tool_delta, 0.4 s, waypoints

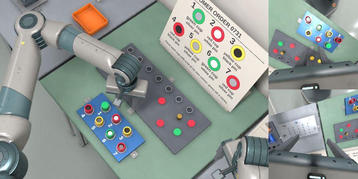R 281 1051 241, 0 100 0, -29 0 96, 128. L -16 1179 533, -1 100 0, -99 -1 17, 42. Camera 1267, 1 89 45, 100 -1 0

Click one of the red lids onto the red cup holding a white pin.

R500500500 L512389516501500500500
